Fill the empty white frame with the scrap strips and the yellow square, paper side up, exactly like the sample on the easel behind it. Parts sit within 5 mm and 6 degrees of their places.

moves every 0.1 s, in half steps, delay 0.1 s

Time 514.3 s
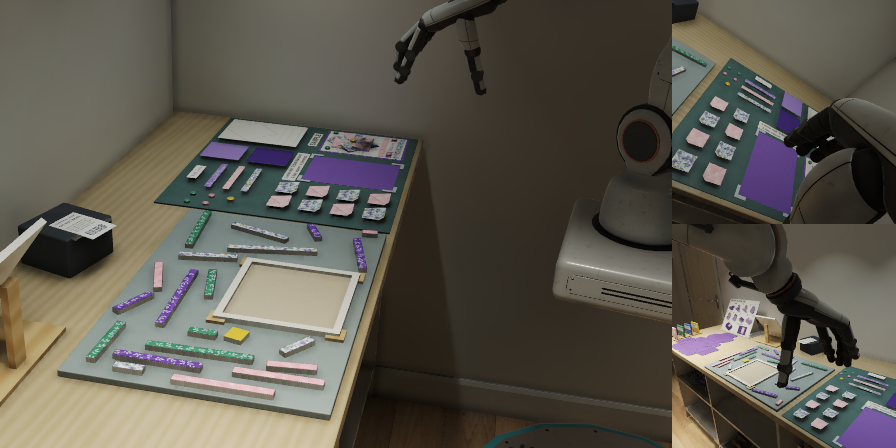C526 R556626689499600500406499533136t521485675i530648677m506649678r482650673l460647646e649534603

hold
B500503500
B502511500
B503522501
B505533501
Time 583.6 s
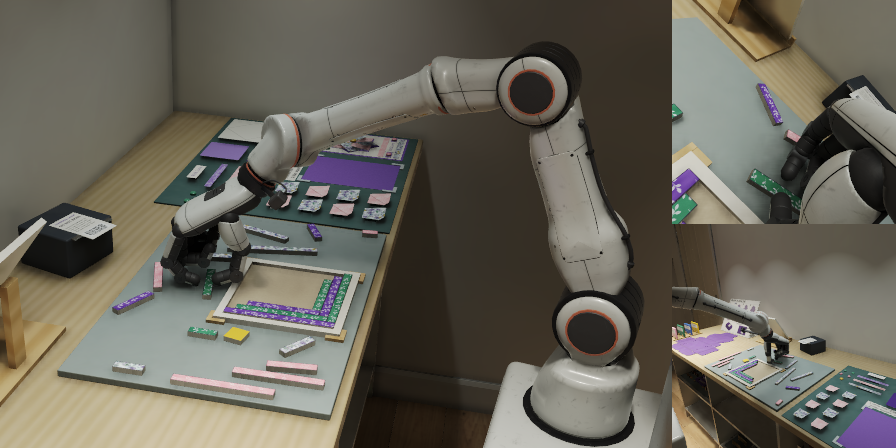C526 R453690582500600500400500496004t524548655i525586657m509561605r486557593l469556585e573585550

R501498501t500503500i501495500
Rt500503500i501495500
Rt500500499i500499499
Rt500502497i500497497m500501497r500500498l501500498
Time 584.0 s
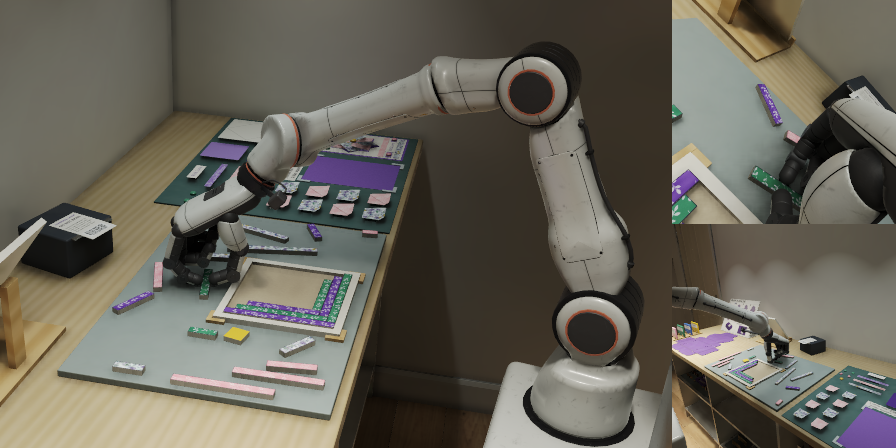C526 R453689582500600500400500496000t525551656i526581658m509561605r486557593l469556585e573585550

Rt501505496i501495496m500499495r500500496l501501496
Rm500500495r500500496
R503494500t501507498i501495498m500500495r500500496l501501496
R503490500m500500495r500500496l501501497
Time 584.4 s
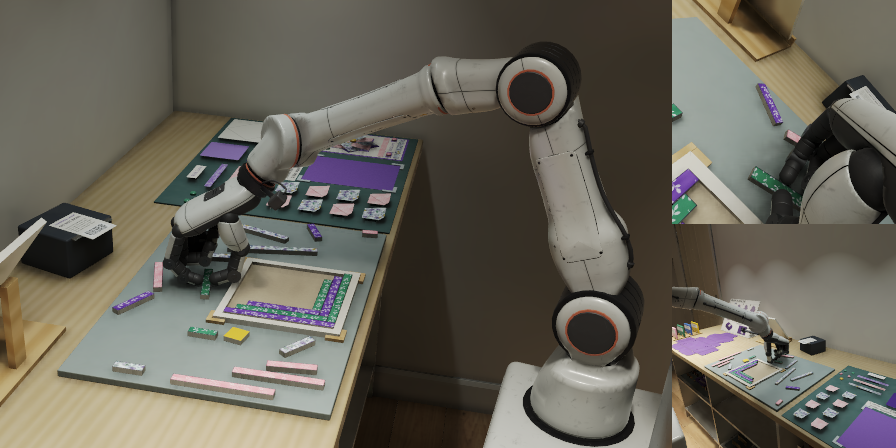C526 R453690582500600500400500496000t525550654i526581656m509561601r486557590l470557581e573585550

R501484501m500500496r500501496l501501497
R503478500500502500500i501494497m500500496r500501496l500501497
R508474497500510500500m500500496r500501496l500501497
R515474493500522500500m500500496r500501496l500501497
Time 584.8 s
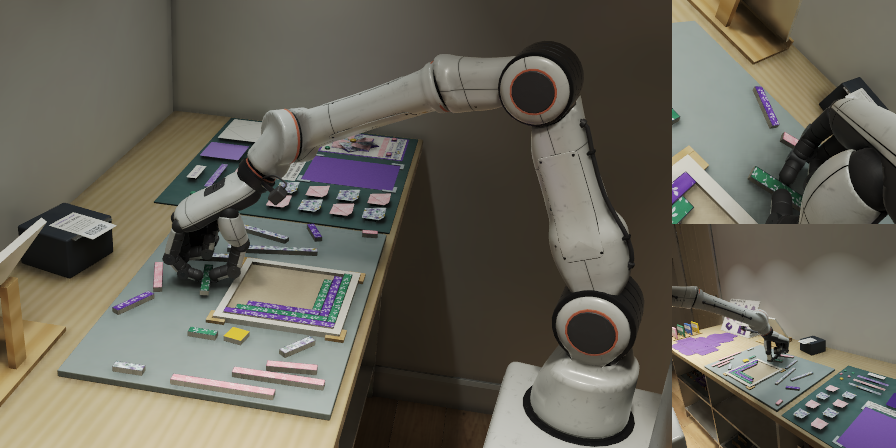C526 R453687582500600500400500497000t525551655i526581657m509562595r486558585l470558577e574585549

R522478491500530500500m500501496r500501496l500501497
R525482491500536500500
R527486490501538499500m500502498r499502498l500501498
R525490488501538499500
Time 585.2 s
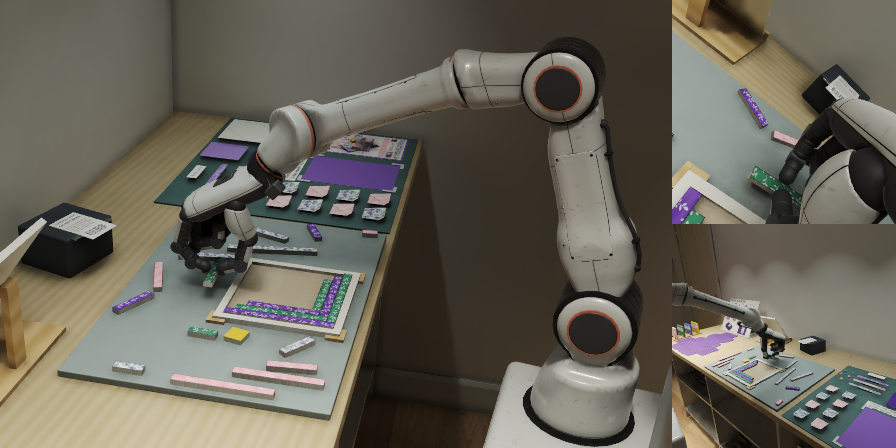C526 R457683580500600499402500518000t525551655i526581657m509562590r486559581l469559573e581582545

R525492488503538500500
R525492491503538500500
R527492490501540499500
R531494488501546499500
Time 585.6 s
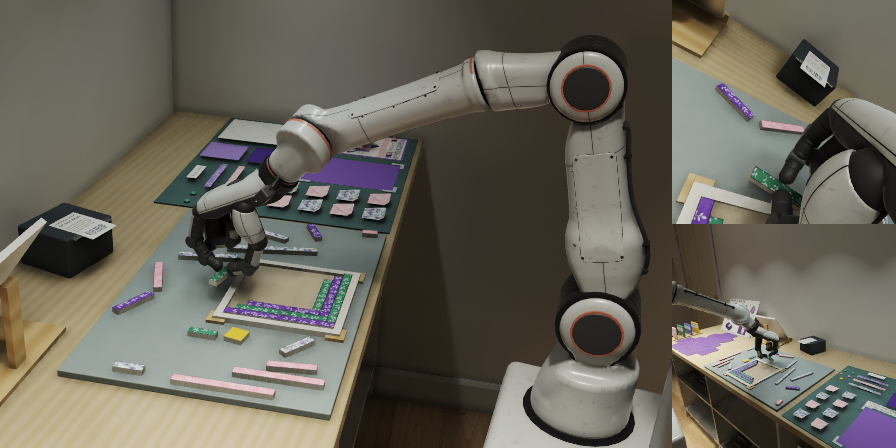C526 R462681578499600499411499545000t525551655i526581657m509564589r485560580l469560572e588580541

R532494487501548499500
R535496487503554497500
R539498485503562497500
R542502482501566499500
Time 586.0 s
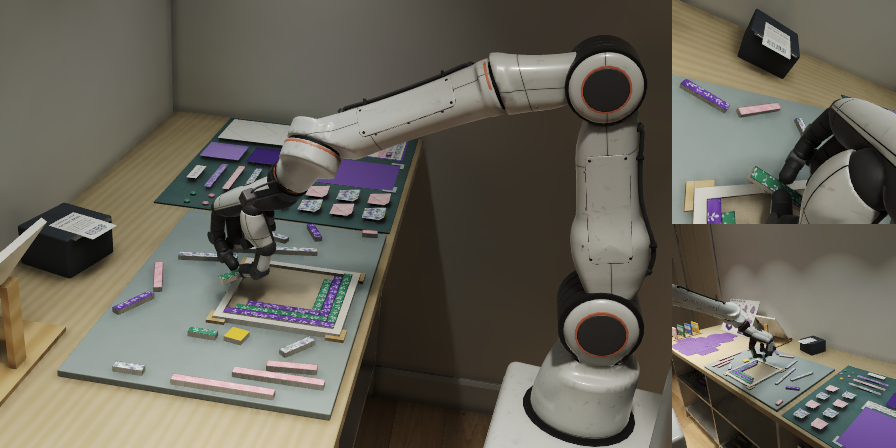C526 R469680575499600499433500574000t525551655i526581657m509564589r485560580l469560572e591579538

R542506482501564499500
R544510484501564496500
R545512482499566496500
R539512482499562496500
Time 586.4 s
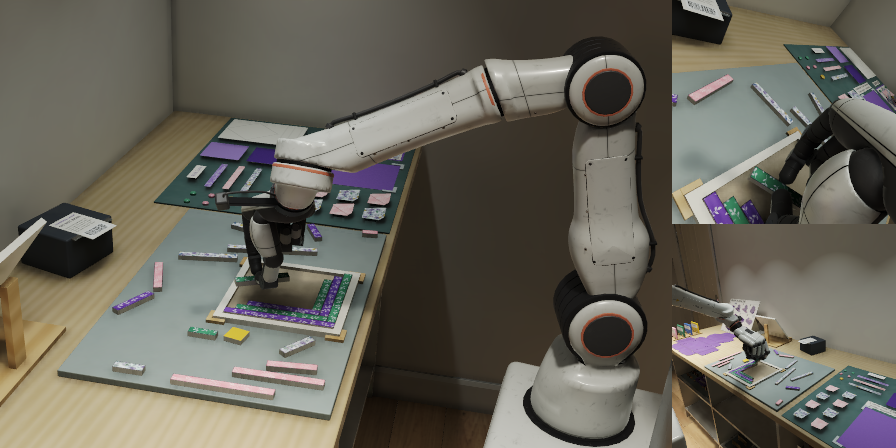C526 R478681571498600500476499597000t525551655i526581657m509564589r485560580l469560572e589580536

R535514484500554497500
R527516490500540497500
R520516494499526496500
R511512497499514496500
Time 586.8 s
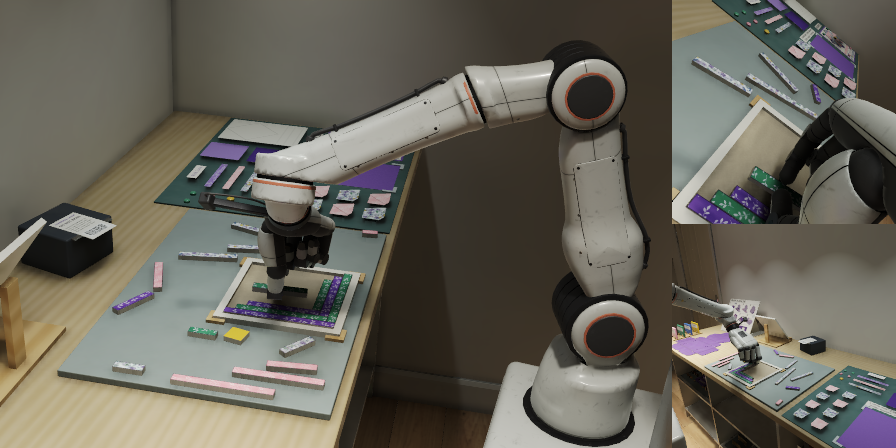C526 R485684568498600501515500599000t525551655i526581657m509564589r485560580l469560572e583581535

hold
hold
hold
R503504500499498499500
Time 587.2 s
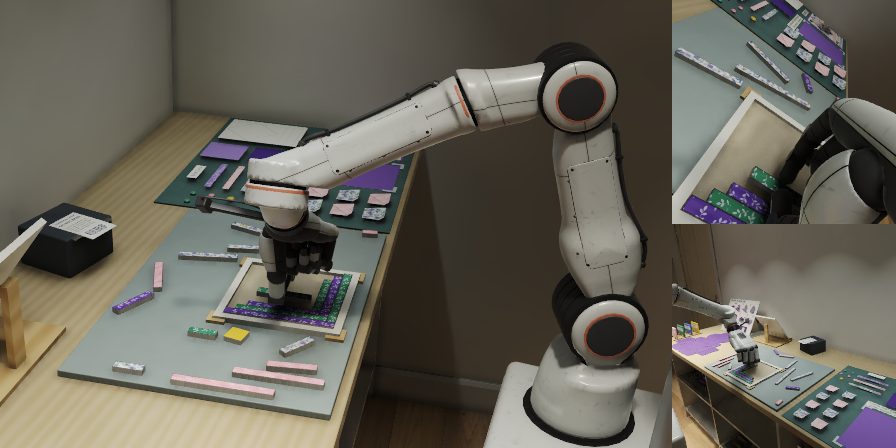C526 R486685567500600500521500598000t525551655i526581657m509564589r485560580l469560572e580582535

R504510501499496499500
R504512501
R501508499
R501504496
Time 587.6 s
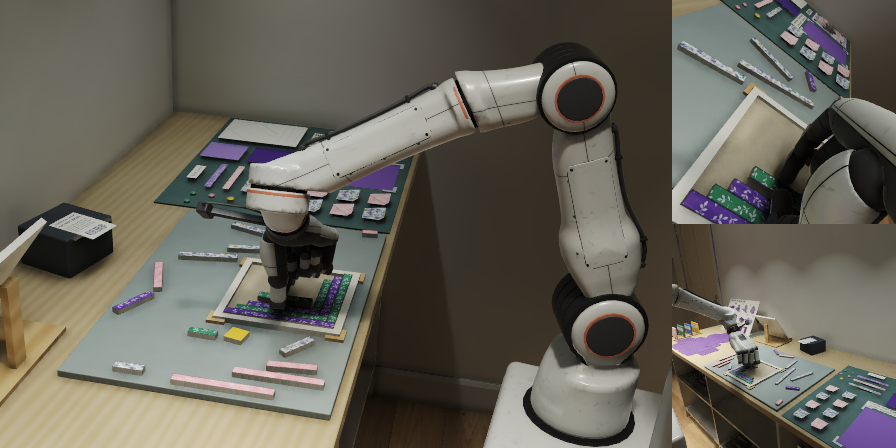C526 R487687567500600500519500598000t525551655i526581657m509564589r485560580l469560572e580582535

R503502494
R504500493
R504498493
hold
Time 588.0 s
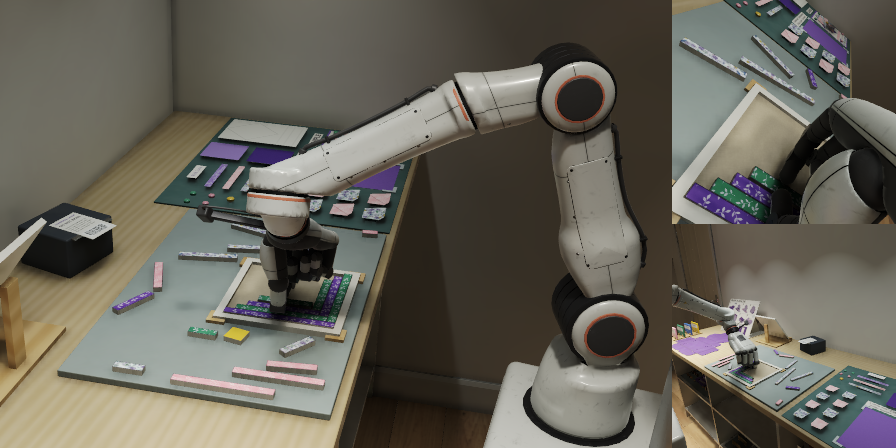C526 R487688566500600500519500598000t525551655i526581657m509564589r485560580l469560572e580582535

hold
hold
R503500500t500503498i500497499
Rt500501500i500499500
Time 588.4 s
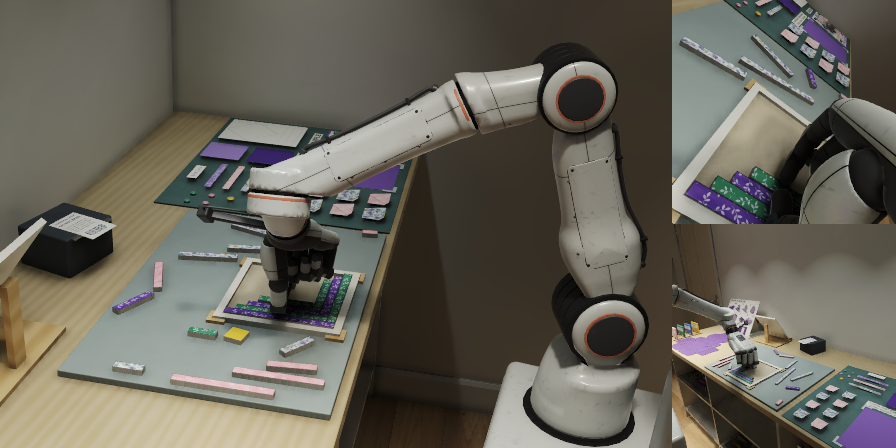C526 R487688566500600500519500598000t525551655i526581657m509564589r485560580l469560572e580582535

Rt500499500i500501500
R501498501t500498500i500502500
R501492501t500497500i500503500
R501486501t500494500i499506500m500499505r500499502l501498503
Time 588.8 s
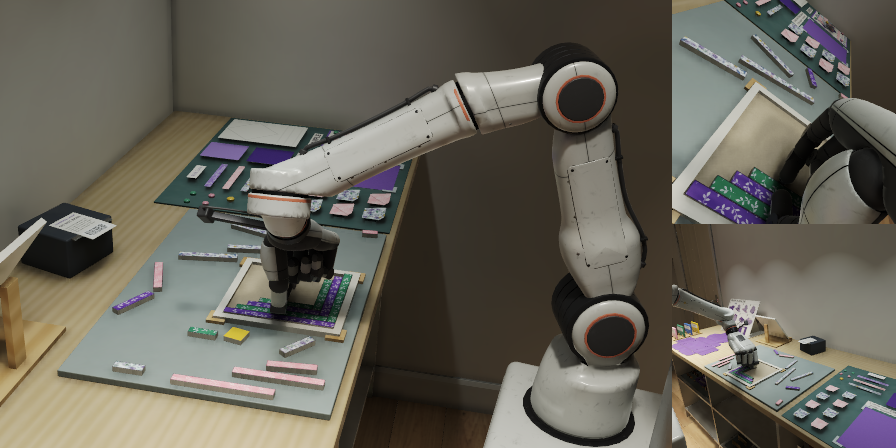C526 R487688566500600500519500598002t524550655i526582657m509564589r485560580l469560572e580582535

R501482501t500492500i499509500m500499508r501495505l500498504
R497478500501498501500m500499508r500498508l501497508
R479472499501490501500m499500509r500499506l501499504
R456470497500478500500m499499508r500500504
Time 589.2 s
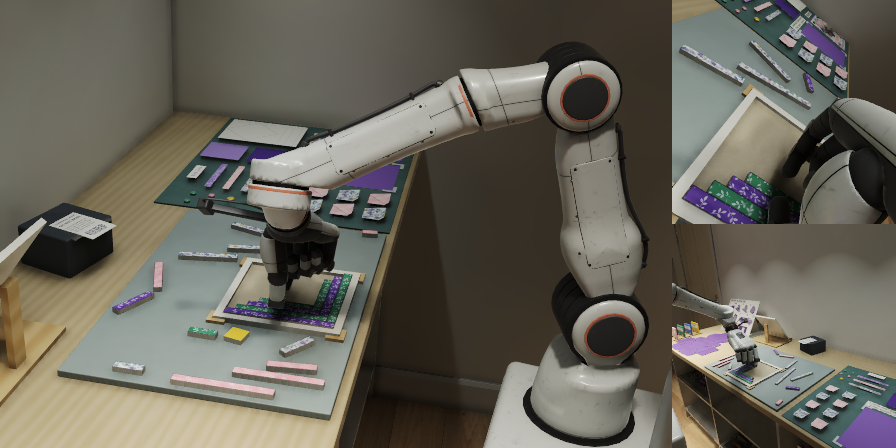C526 R486684566500600500518500598013t524542655i525591657m509562598r486557587l469557578e581581535

R425478497499460499500t500500499r500500503l500500502
R395484496500446500500m500500503r500500503
R381494497499440501500r500500503l500500502
R374502495499434501500r500500503l500500502
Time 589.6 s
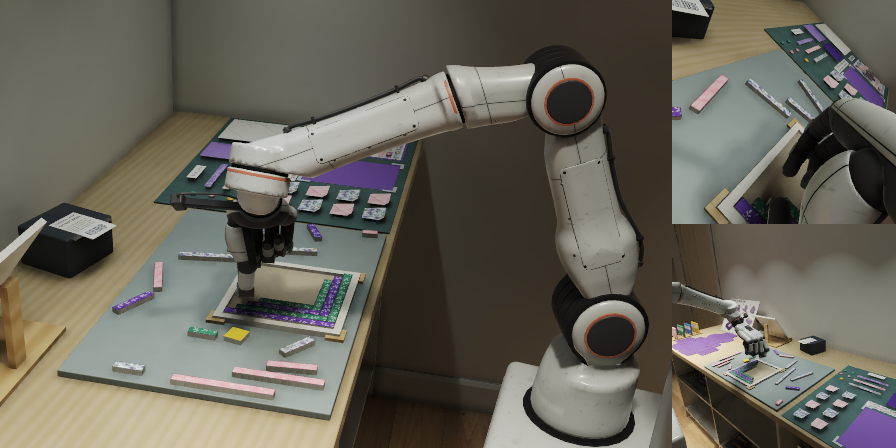C526 R468680565501600500485500599014t524542654i525592657m509562605r486557591l469557581e577583535

R371508495499434504500m500500501r500500503l501500502
R374514495499436504500
R385518495499440504500l501499501
R404520496499450507500l500499501
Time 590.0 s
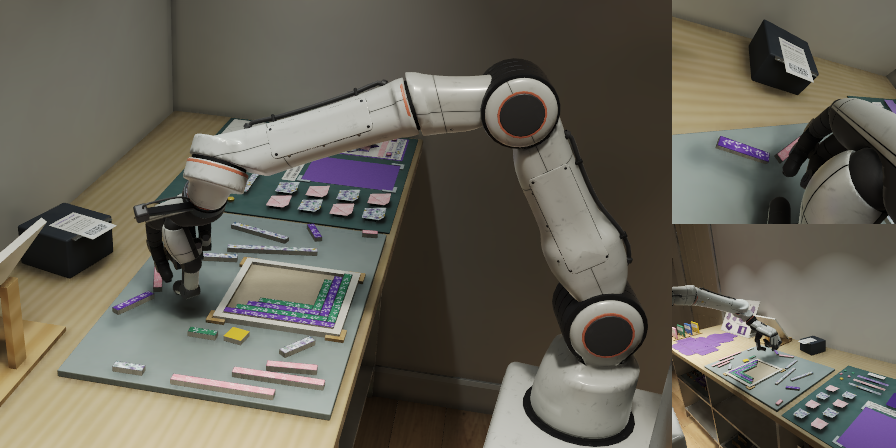C526 R440682563503600500440502580014t524542654i525592657m509562605r486557594l470557583e563588536

R429520498499464507500l500499501
R453522499499474507500
R479514502
hold
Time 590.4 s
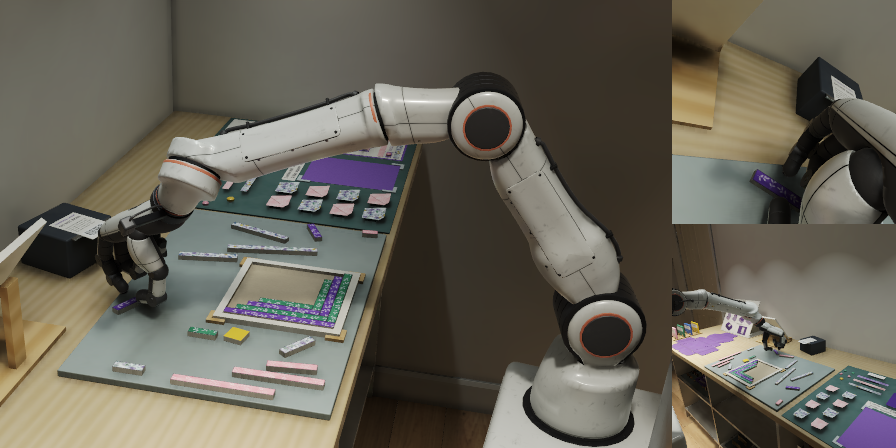C526 R426687563502600501422501563014t524542654i525592657m509562605r486557594l469556584e554594539

R501496501499500504500
hold
hold
R501504499t500502500i500496499
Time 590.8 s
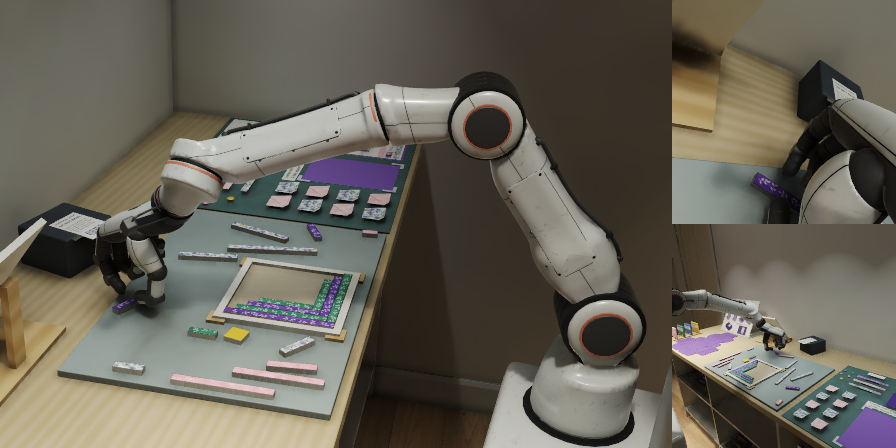C526 R426687563500600500422500563014t524542654i525592657m509562605r486557594l469556584e554594539

R501506499t500505500i500494499
R501508499
R503508500i501495500
R503506500t500502500i501495500
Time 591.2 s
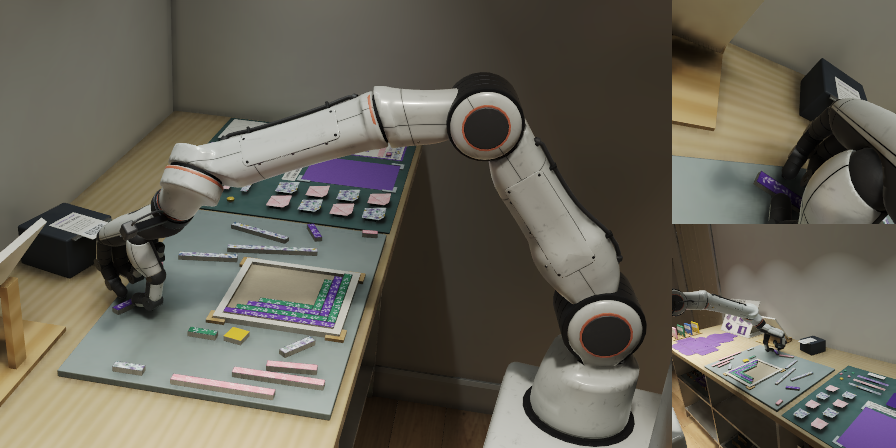C526 R425689562500600500422500563007t524546654i525587656m509562605r486557594l469556584e554594539

R501502501i501495500
R503500503t500502500i500495500
Rt500503500i500495500
Rt500504500i500495500
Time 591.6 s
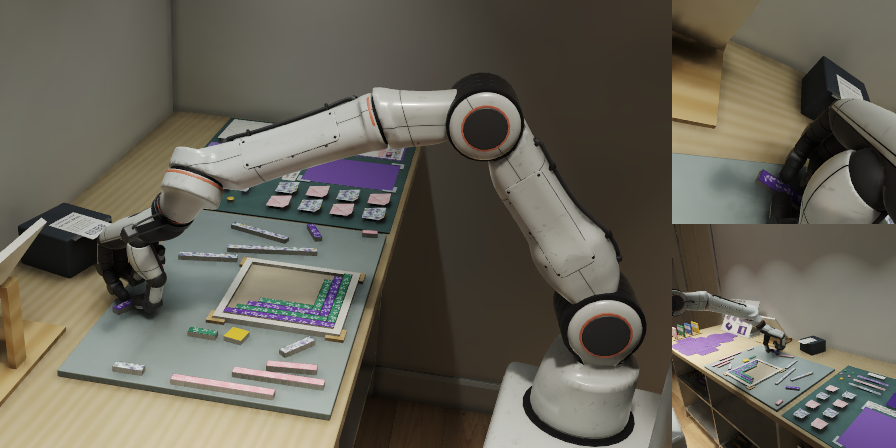C526 R426690563500600500422500563002t524548654i526582657m509562605r486557594l469556584e554595539

Rt500504500i501495500
Rt500500499i500499499
Rt500502498i500497497m500500498r500500498l501500499
R503498500t501505497i501495496m500499495r500500496l501501496
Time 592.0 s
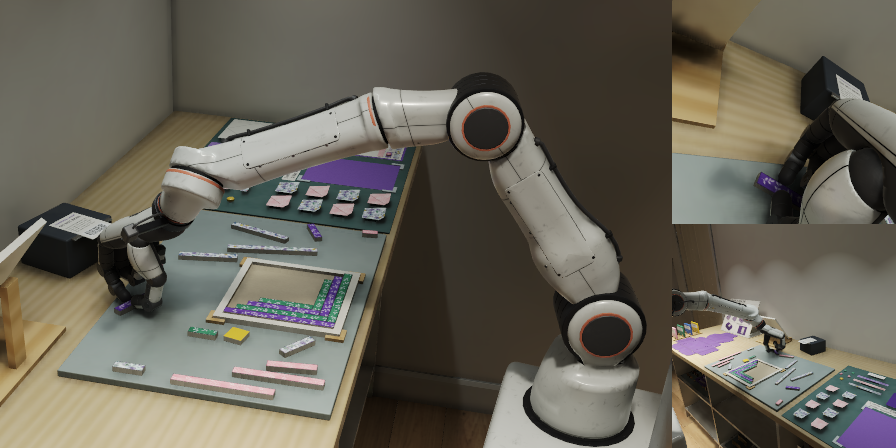C526 R426690563500600500422500563000t524549655i526579657m509562605r486557594l469556584e554594539

R503494500r500500496
R501490501t501507498i501494498m500500495r500500496l501501496
R501484501m500500495r500500496l501501497
R504476501r500500496l501501497
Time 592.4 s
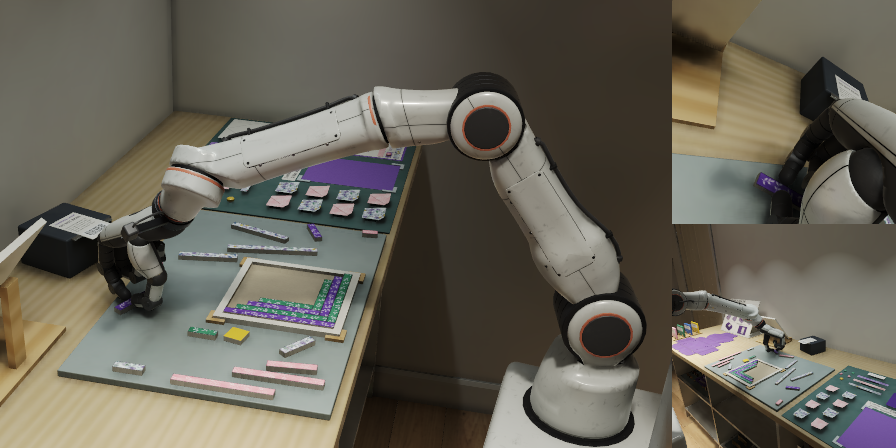C526 R426689563500600500422500563000t525549655i526579657m509561599r486557589l470557579e554594539

R521470504500496500500m500500496r500501496l500501497
R545468508500492500500m500500496r500501496l500501497
R577472516500486500500
R602476521499482499500m500501496r499501496l500501497
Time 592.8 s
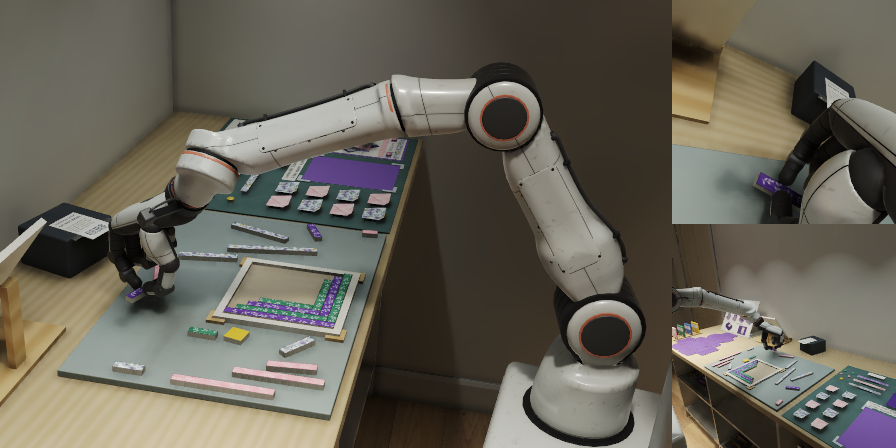C526 R432683564499600500420499560000t525549655i526579657m509561594r486558584l470558575e559591539

R619482523499478499500
R625488523499476499500
R625496523499476499500m500502498r500502498l500500499
R625500523500478497500
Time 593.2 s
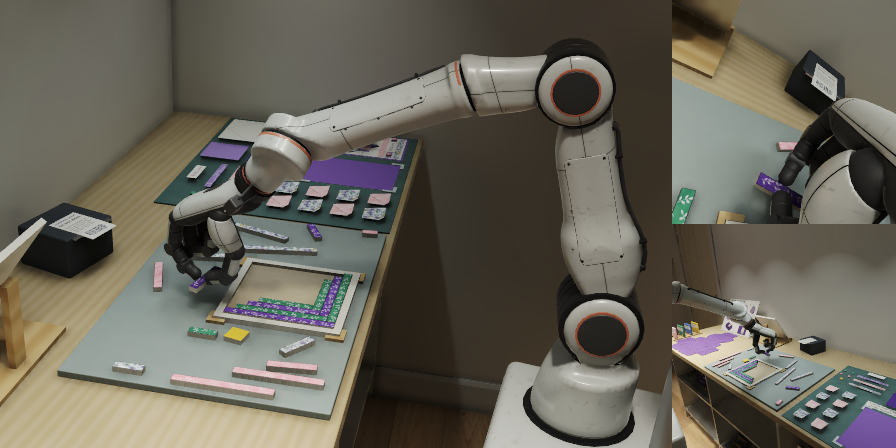C526 R457680568499600500411499545000t524549655i526579657m509562590r486558581l469559573e582581540

R621504522499478496500
R619508520499478496500r499502499
R611512521497480497500
R595514517497482497500
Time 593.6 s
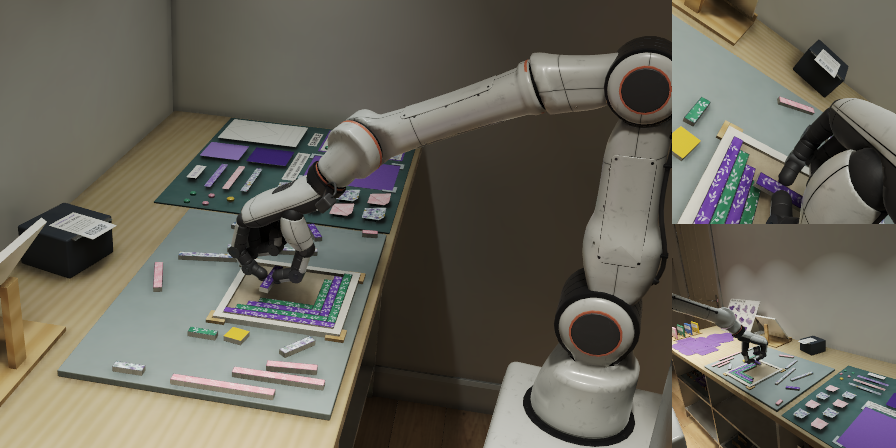C526 R483681573499600501405499530001t524549655i526579657m509564589r486561579l469559572e604578536

R571518513500486497500
R547518509500490497500
R523512505
R509504503
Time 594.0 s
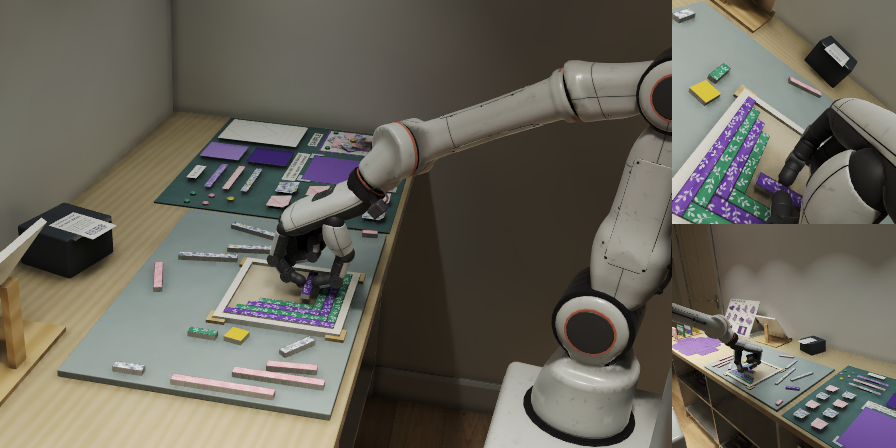C526 R496685576499600500402499521001t524549655i526579657m509564589r485561579l469559572e615579531

hold
hold
hold
hold
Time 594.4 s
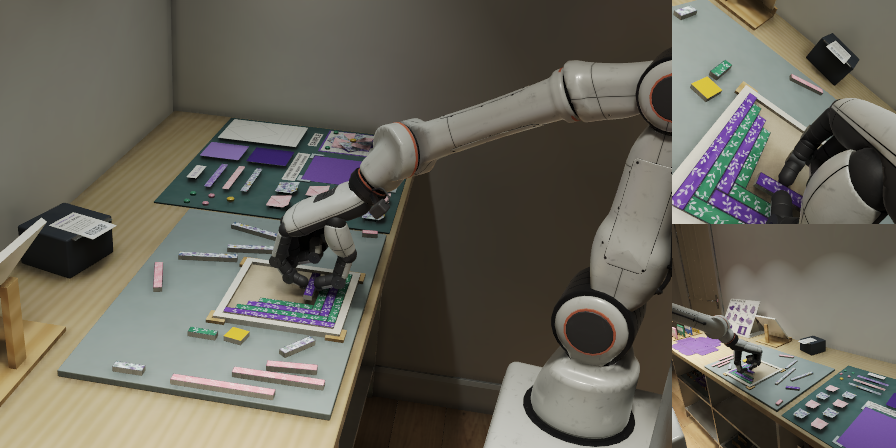C526 R497685576500600500402500521001t524549655i526579657m509564589r485561579l469559572e614579531

R500504500500502500500
R499510501500504500500
R500512500500504500500
R501508499
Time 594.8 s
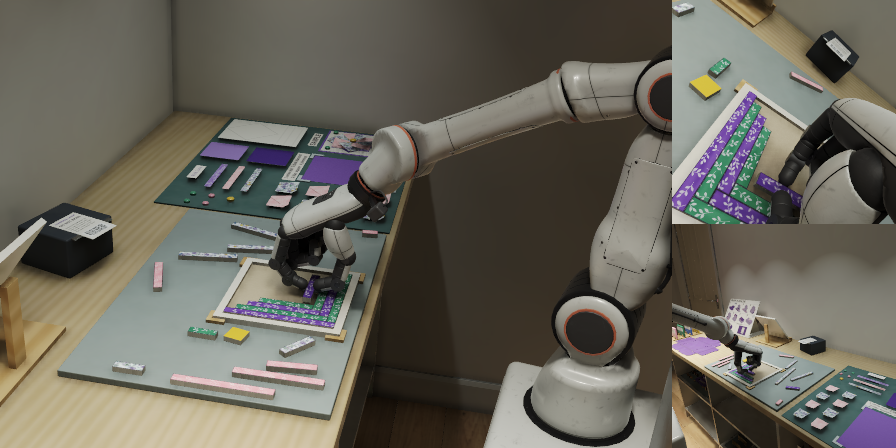C526 R497686576500600500403500523001t524549655i526579657m509564589r485561579l469559572e614579531

R504504499
R507502498
R507500496
R504500496
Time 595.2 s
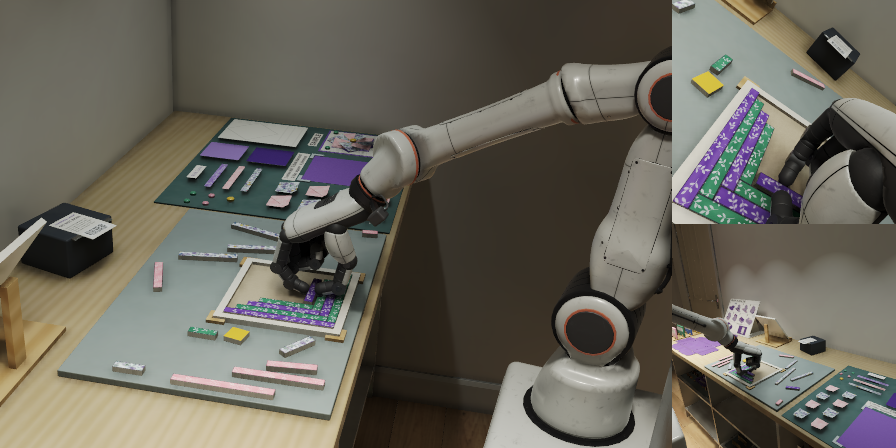C526 R498688575500600500403500524001t524549655i526579657m509564589r485561579l469559572e614579531

hold
hold
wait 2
Rt501505497i501496498
R503500500t500502499i500499499
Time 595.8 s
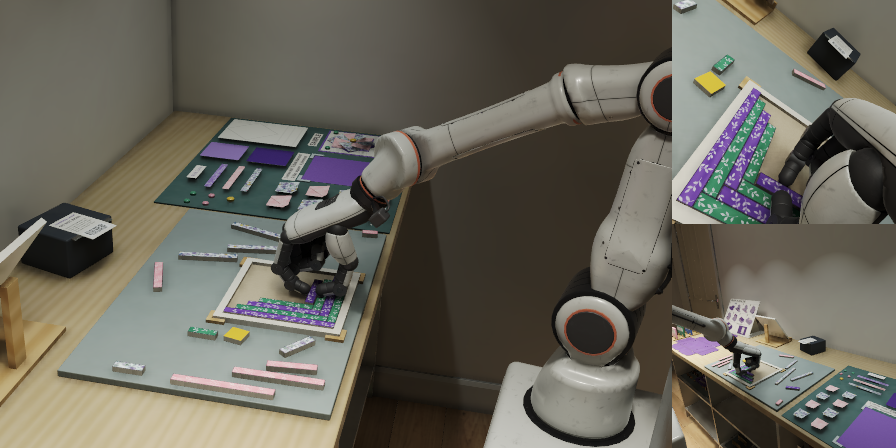C526 R498688575500600500403500524001t524549655i526579657m509564589r485561579l469559572e615579531

Rt500499500i500501500
R500496500t500498500
R500492500t500497500i500502500
R501488501t500496500i499506500m500499503r500499502l500499502
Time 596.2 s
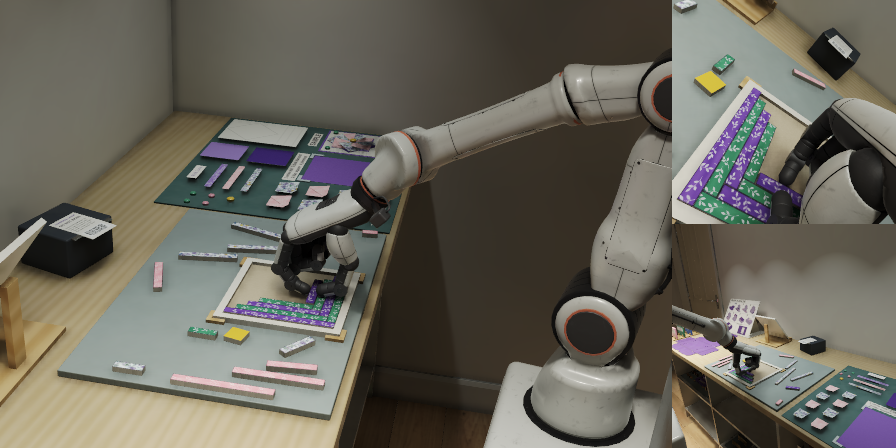C526 R498688575500600500403500524002t524549655i526580657m509564589r485561579l469559572e615579531

R501482501t500492500i499511500m500499508r500498506l501498505
R501478504t500494500m500499508r501495507l502496506
R499474521499496499500t500497500m500500509r500498508l501498507
R499472544499488499500m500500508r500500505
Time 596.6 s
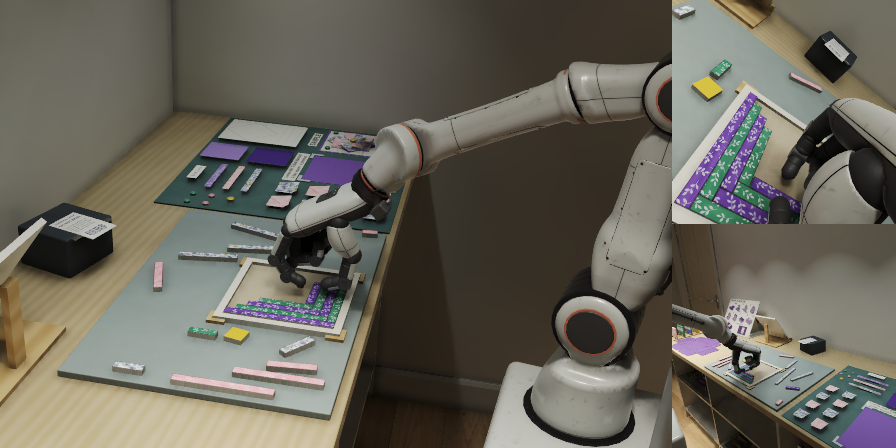C526 R498684575500600500403500524013t524542655i525590657m509563596r486558585l469557577e616579530

R498478571500482500500m500499507r500501505l500501504
R500486589500478500500r500500503l501500502
R500494603499476501500i499500499r500500503l501500502
R501500620500470500500r500499502l501500502
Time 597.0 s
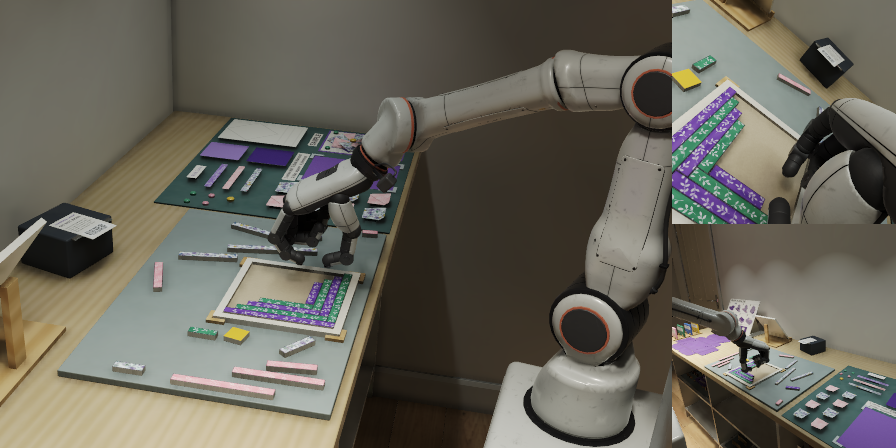C526 R498680589500600500401500512014t524541655i525591657m509562605r486558591l469556583e609578533

R500508627500468500500
R500514633500468500500l500500501
R501518623500470500500
R501522612500474500500
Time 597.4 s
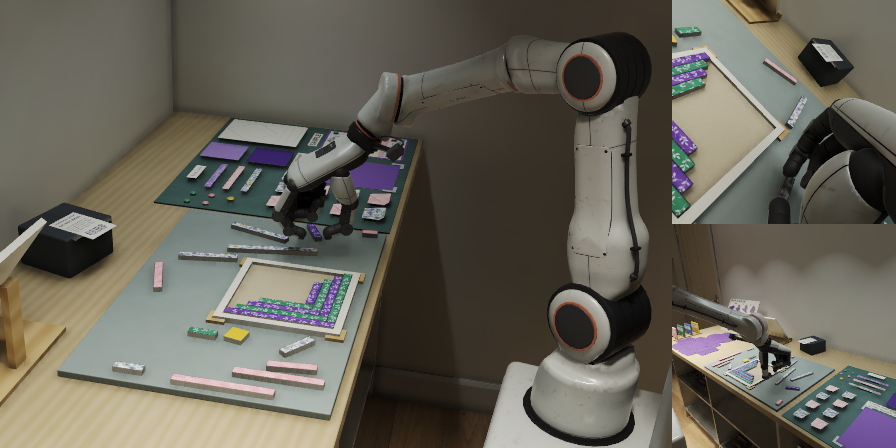C526 R497681616500600499401500488014t524541655i524591656m509562605r486557593l470556584e592580551

R502526585503480500500
R501526559503486500500
R502518532503492500500
R500508511
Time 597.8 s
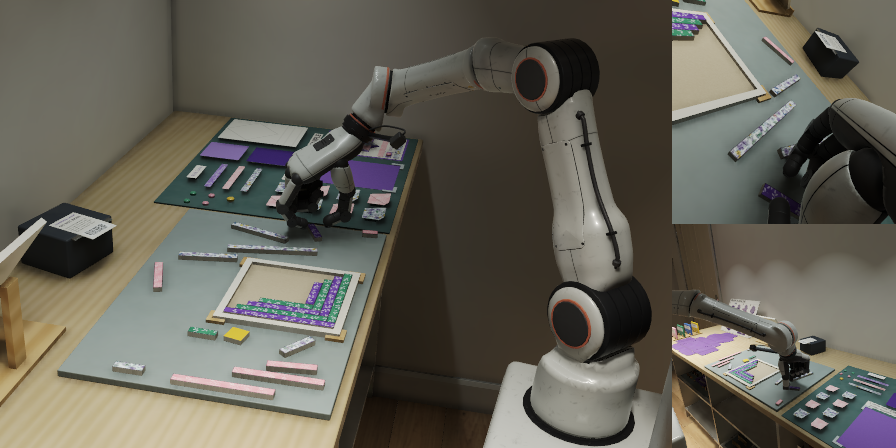C526 R497686636500600499404500472014t524541655i524591656m509562605r486557594l469556585e582588569

hold
hold
R501498499500500500500
R501498499
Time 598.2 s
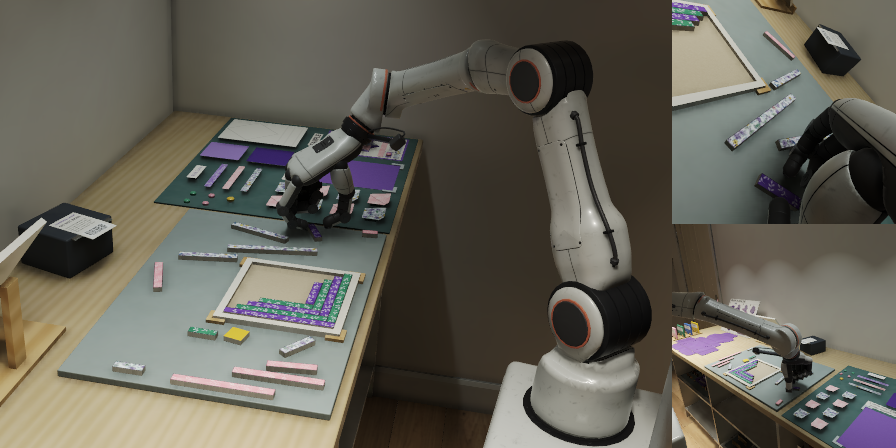C526 R497688637500600500404500471014t524541655i524591656m509562605r486557594l469556585e582589571

hold
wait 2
R500496497
hold
hold
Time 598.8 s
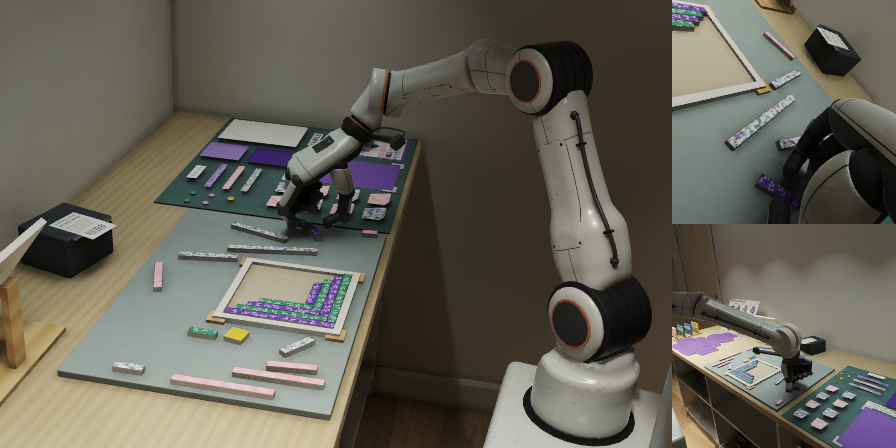C526 R497688637500600500404500471014t524541655i524591656m509562605r486557594l469556585e582589571

hold
R501502496t500505500i500495500
R501506496
R500508497i501495500
R501508499t500503500i501495500
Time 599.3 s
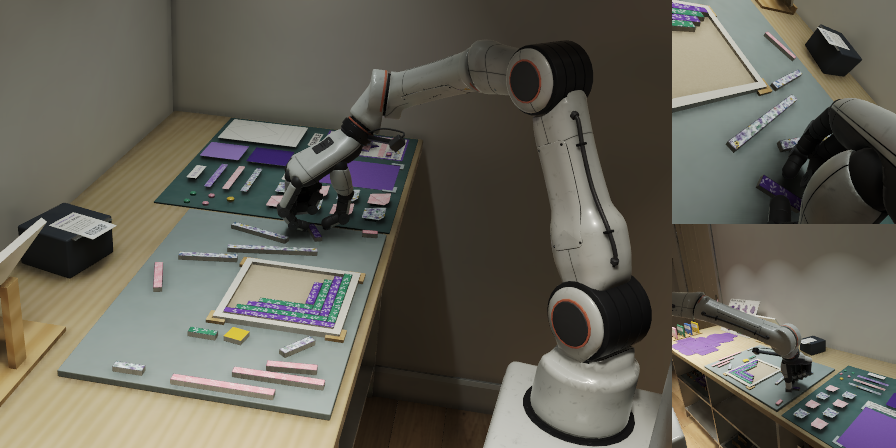C526 R497688637500600500404500471008t524545655i525588657m509562605r486557594l469556585e581589571

R501506499i501495500
Rt500503500i500495500
R503500500t500503500i500495500
R501500501t500504500i500495500
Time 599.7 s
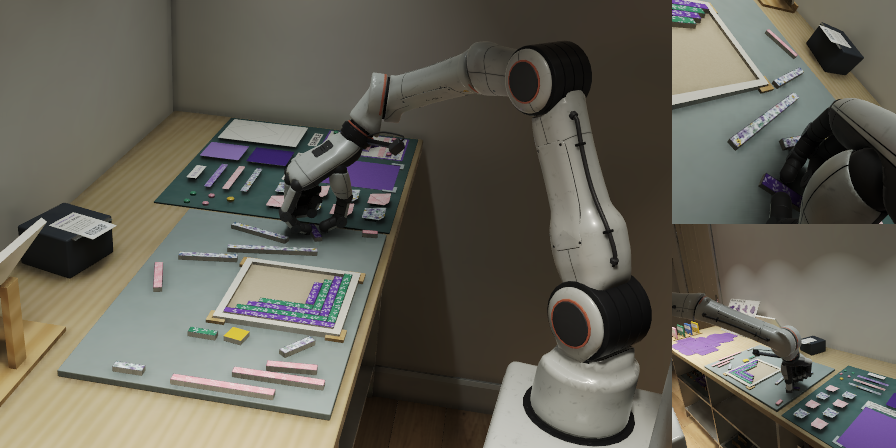C526 R497690637500600500404500471003t524548655i526583657m509562605r486557594l469556585e581589571

Rt500504500i501495500
Rt500500499i500499499
Rt500502498i500497498m500500499r500500499l501500499
Rt501505497i501495497m500500496r500500496l501500496
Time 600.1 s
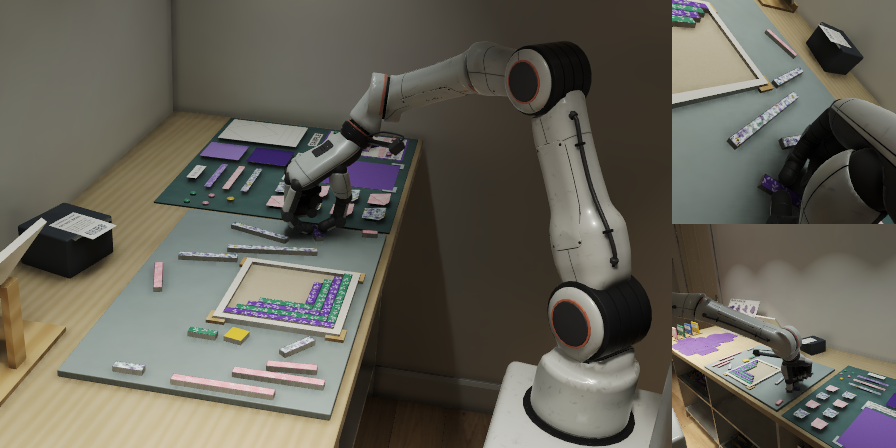C526 R497690637500600500404500471000t524550656i526580657m509562605r486557594l469556585e581589571

Rt501506497m500500495
R501494499i501495497m500500495r500500496l501501496
R501490499t501507497i501494497m500500495r500500496l501501496
R501484499m500500496r500500496
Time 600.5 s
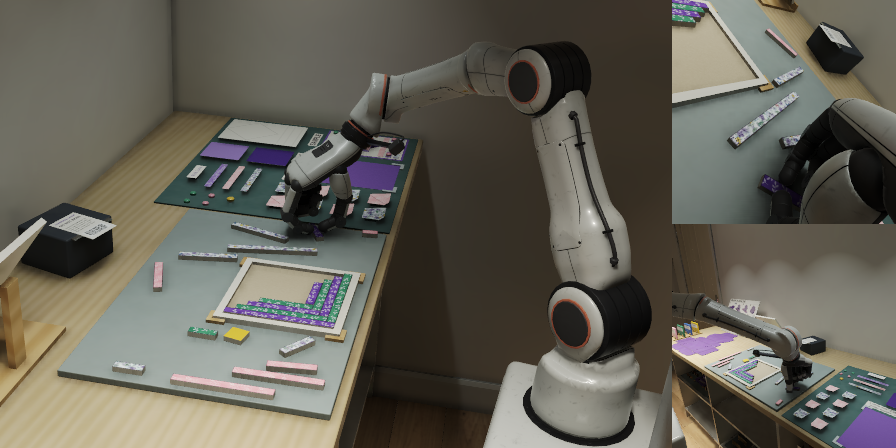C526 R497690637500600500404500471000t524549655i526579657m509562600r486557589l470556581e581589571

R501478496m500500496r500501496l500501497
R498472479501492501500m500500496r500501496l500501497
R494468458500482500500
R490470429500468500500m500500496r499501496l500501497
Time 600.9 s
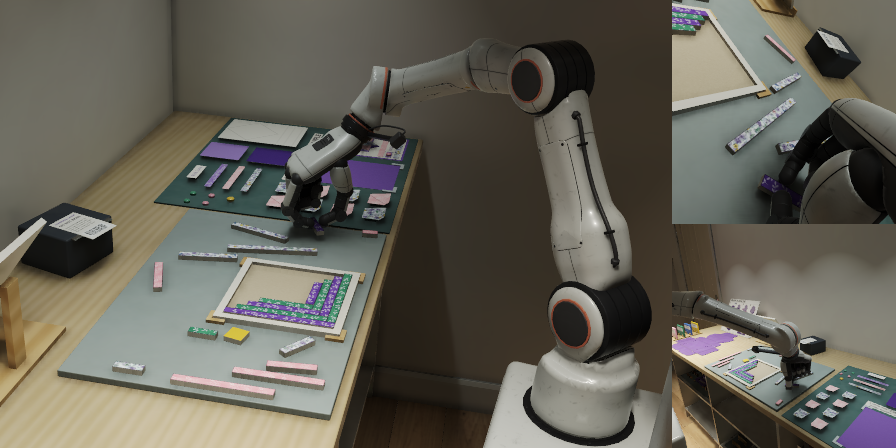C526 R497686635500600500405500469000t524549655i526579657m509562594r486557584l470558576e582588570

R487476407500456500500
R485484391499450499500m500501497r499502498l500501498
R484490387499448499500
R484494384499448499500m500502498r500502499
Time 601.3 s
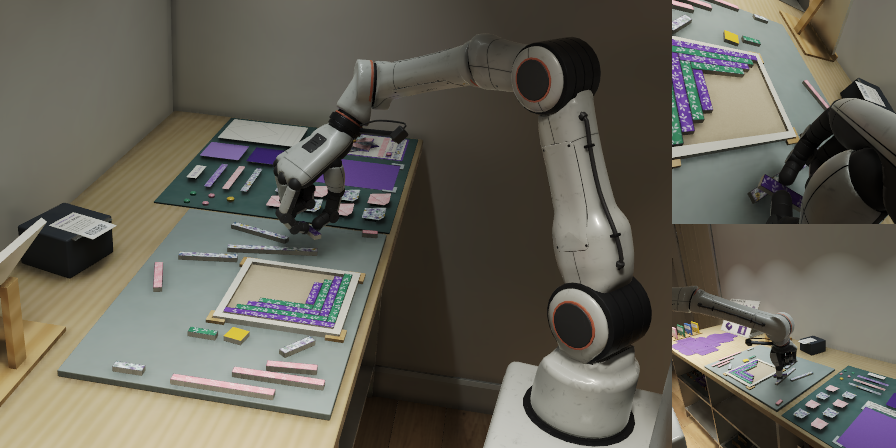C526 R494681617500600501418500442000t524549655i526579657m509562590r486558581l469559573e582586564

R484498381496446499500
R485504386496448499500r500502499
R485508389496450499500
R487512398496454499500
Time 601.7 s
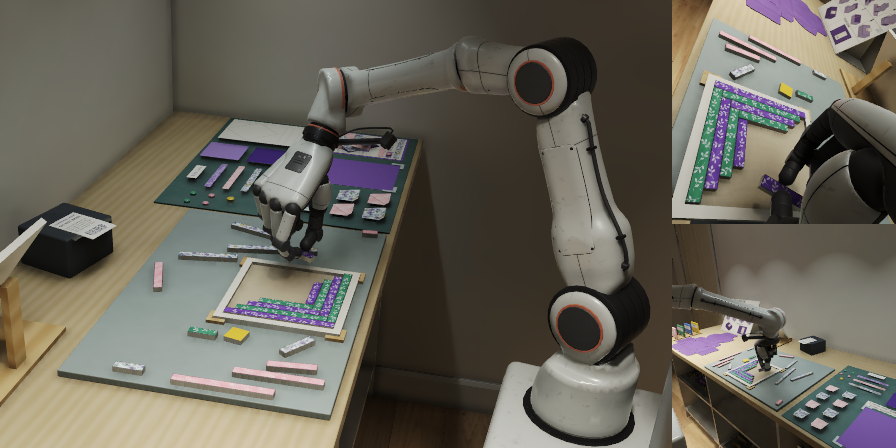C526 R490680592499600501447501415001t524549655i526579657m509564589r486560580l469559573e579585558

R488516411497458500500
R492518437499470499500
R495516459499482499500
R498512479497492500500
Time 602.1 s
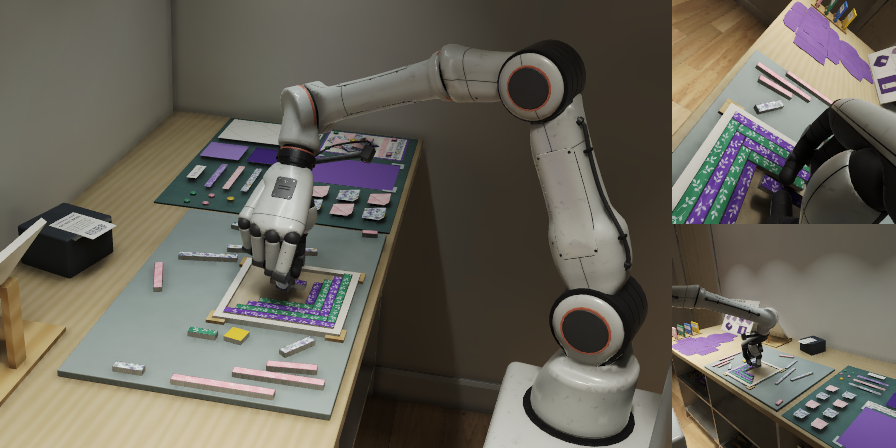C526 R488684573500600501475501403001t524549655i526579657m509564588r486561580l469559573e575586554

hold
R503498500497500500500
hold
hold
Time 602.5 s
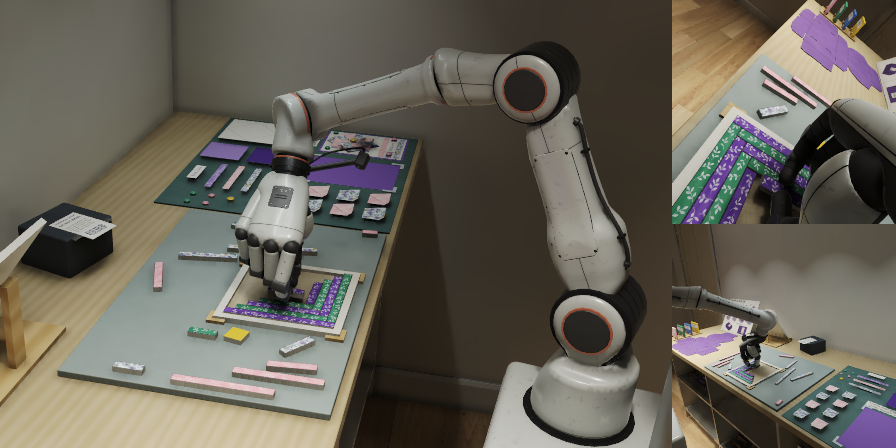C526 R487685570500600500479500402001t524549655i526579657m509564588r486561580l469559573e573586554

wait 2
R501498501
hold
R501500501
hold
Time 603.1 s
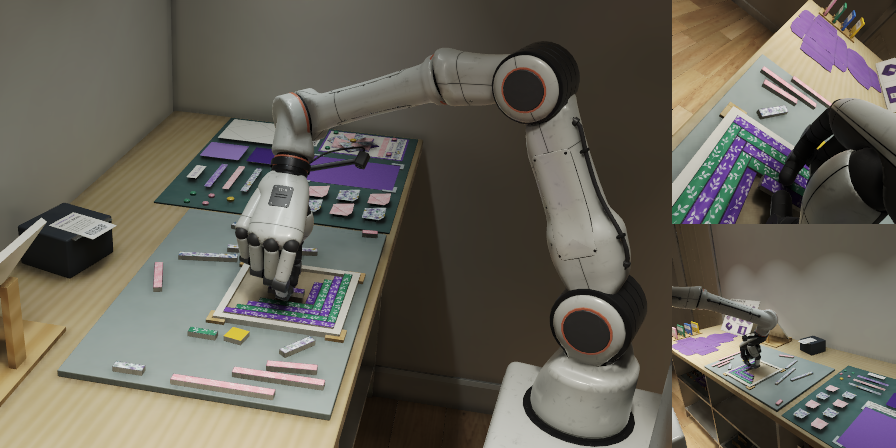C526 R487685570500600500479500402001t524549655i526579657m509564588r486561580l469559573e573586555

hold
hold
R504502499
R504508499
R504510499
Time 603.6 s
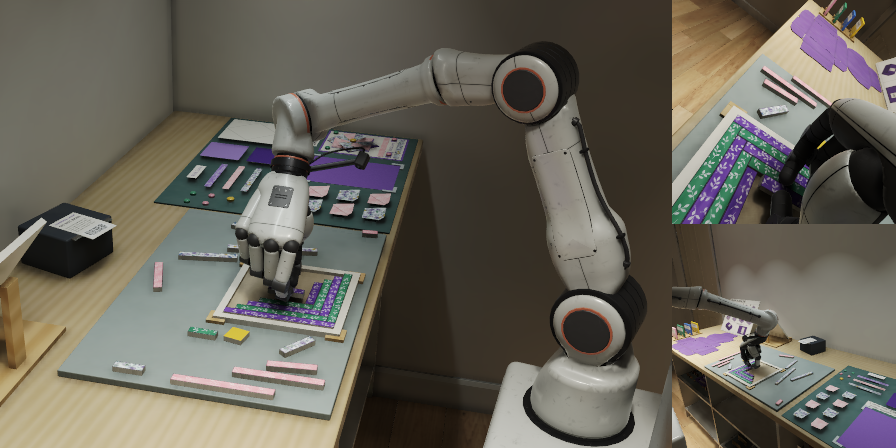C526 R487686570500600500479500402001t524549655i526579657m509564588r486561580l469559573e573586555

R501508499
R501504496
R503502494
R506500494
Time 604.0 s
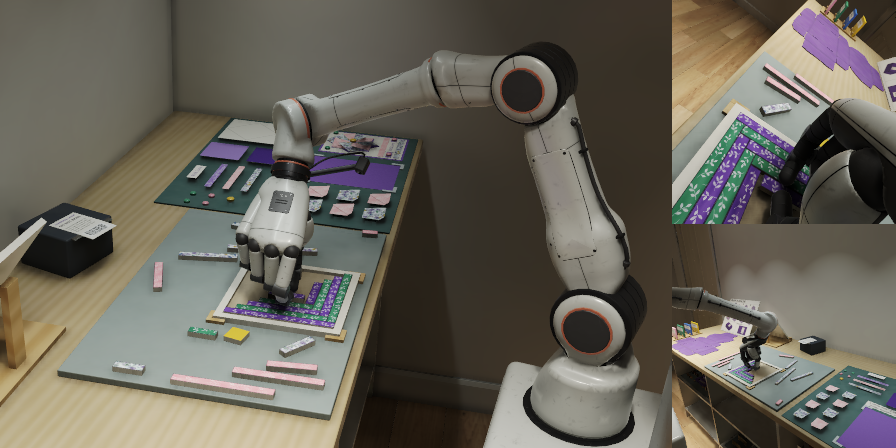C526 R488688570500600500479500402001t524549655i526579657m509564588r486561580l469559573e573586555

R506498494
hold
hold
hold
